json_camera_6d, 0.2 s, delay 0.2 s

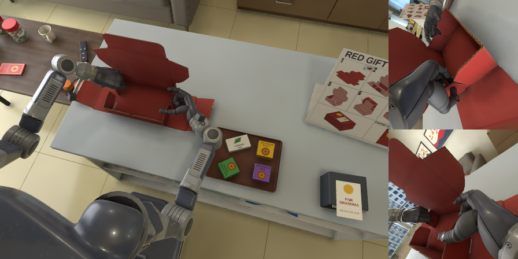R -104 -112 1000, -95 -18 26, 26 -90 35, 56, tips 21 -2 124, 15 95 125, 6 43 74, -10 40 66, -22 39 60. L -309 -174 1083, 13 5 99, -97 -20 14, 0, tips 17 -36 105, 20 -51 105, 6 -45 62, -10 -43 56, -22 -42 51. Base. Camera 952, -4 -39 -92
{"right": {"position": [-0.104, -0.112, 1.000], "rotation": [-0.169, -0.400, -0.901, 0.262, -0.899, 0.350], "gripper": 0.056, "thumb": [0.021, -0.002, 0.124], "index": [0.015, 0.095, 0.125], "middle": [0.006, 0.043, 0.074], "ring": [-0.010, 0.040, 0.066], "little": [-0.022, 0.039, 0.060]}, "left": {"position": [-0.309, -0.174, 1.083], "rotation": [-0.206, 0.978, -0.023, -0.969, -0.201, 0.141], "gripper": 0.000, "thumb": [0.017, -0.036, 0.105], "index": [0.020, -0.051, 0.105], "middle": [0.006, -0.045, 0.062], "ring": [-0.010, -0.043, 0.056], "little": [-0.022, -0.042, 0.051]}, "base": [0.000, 0.000, 0.000]}

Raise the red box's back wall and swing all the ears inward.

{"right": {"position": [-0.102, -0.114, 1.022], "rotation": [-0.162, -0.429, -0.889, 0.268, -0.886, 0.379], "gripper": 0.054, "thumb": [0.009, 0.000, 0.124], "index": [0.015, 0.095, 0.126], "middle": [0.006, 0.044, 0.073], "ring": [-0.010, 0.041, 0.065], "little": [-0.021, 0.039, 0.060]}, "left": {"position": [-0.309, -0.171, 1.094], "rotation": [-0.209, 0.977, -0.035, -0.969, -0.203, 0.139], "gripper": 0.000, "thumb": [0.019, -0.051, 0.097], "index": [0.022, -0.037, 0.097], "middle": [0.006, -0.045, 0.063], "ring": [-0.010, -0.043, 0.056], "little": [-0.021, -0.041, 0.051]}, "base": [0.000, 0.000, 0.000]}
